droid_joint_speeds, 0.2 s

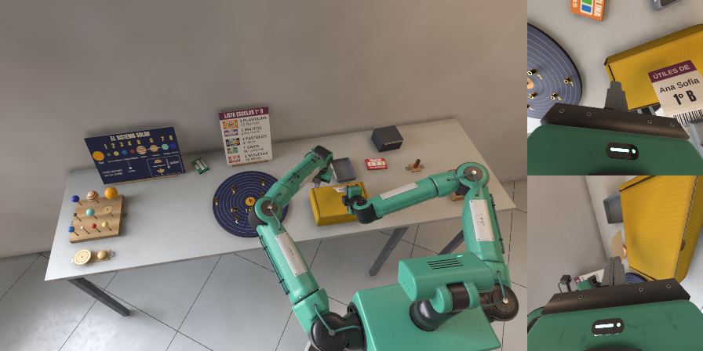R joints 103 18 -108 114 -140 84 17, 623 0 200, 82 -1 -57, -57 1 -82, 0. L joints 102 20 -108 73 105 -80 19, 703 102 152, 0 -1 -100, -52 -86 1, 0. Torso joints 637. Base. Camera -96 427 1414, 58 -6 -81, -16 -99 -4

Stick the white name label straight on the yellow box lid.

[0.00, -0.01, 0.00, 0.00, 0.01, 0.01, 0.00, 1.00, 0.00, 0.01, 0.00, 0.00, 0.00, 0.00, 0.00, 1.00, 0.000, 0.000, 0.000, 0.00]
